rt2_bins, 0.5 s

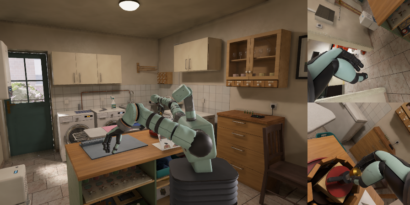R 183 -833 1104, 0 0 -100, -77 -64 0, 18, tips 13 25 104, 18 55 105, 3 54 105. L 495 386 1170, 19 30 -93, -85 53 -1, 15, tips 13 -26 105, 17 -54 105, 4 -53 105. Base. Camera 336 1161 1474, -4 -99 -12, -100 4 -1

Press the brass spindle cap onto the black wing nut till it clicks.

0 129 130 128 121 129 128 246 128 128 128 128 128 128 128 128 128 128 128 128 128 128 128 208 128 128 128 128 128 128 128 128 128 128 128 128
